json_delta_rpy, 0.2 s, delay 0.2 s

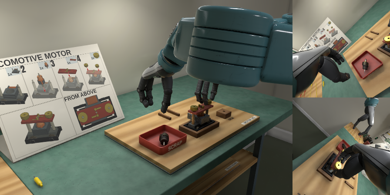R 507 -30 117, 0 -1 -100, 13 99 -1, 33, tips 15 23 124, 24 71 125, 6 70 125. L 536 232 171, 0 0 -100, -99 15 0, 42, tips 15 -18 124, 24 -75 125, 7 -75 125. Base. Camera 114 822 472, 57 -74 -36, -79 -61 1

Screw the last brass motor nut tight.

{"right": {"position": {"x": -0.4, "y": -0.3, "z": -0.7}, "rotation": {"roll": 0.1, "pitch": 0.1, "yaw": 20.6}, "grip": 0.29, "thumb": {"thumb_x": 0.4, "thumb_y": 3.4, "thumb_z": 0.0}, "index": {"index_x": 0.0, "index_y": -3.6, "index_z": 0.0}, "middle": {"middle_x": 0.0, "middle_y": -2.3, "middle_z": 0.1}}}
